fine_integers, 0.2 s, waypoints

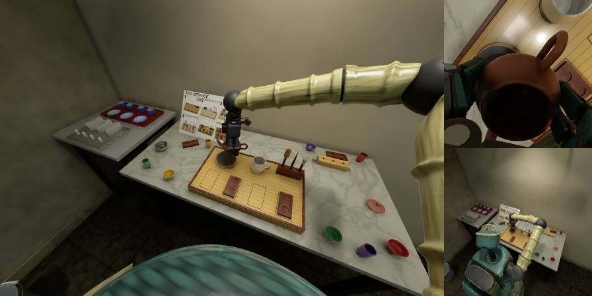R 648 191 171, -1 -1 -100, -90 -44 1, 89. Base. Camera 128 32 654, 69 28 -67, 38 -93 0
64821,19058,17141,26500,-16620,-66,8877,0,0,0

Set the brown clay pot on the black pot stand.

66846,22041,14141,25254,-18582,-5,7909,-1,1,-5
